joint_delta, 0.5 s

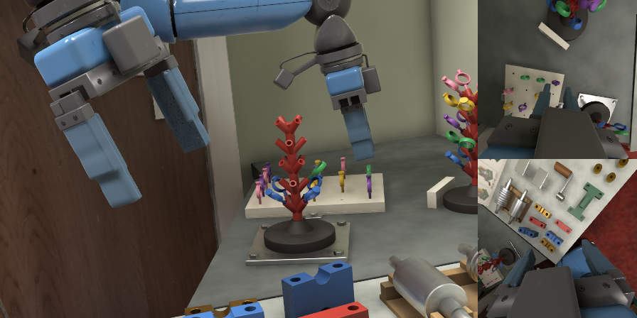R joints -2 -8 130 0 -102 31, 433 -205 213, 34 1 -94, -46 -87 -18, 94. L joints 4 30 59 3 -79 -12, 649 250 95, 17 -3 -98, -12 -99 1, 28. Torso joints 788. Base. Camera 548 -781 350, -8 97 -24, 99 5 -11

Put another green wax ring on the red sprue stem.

R500500499500500500500 L549481426534683436500 B500500500
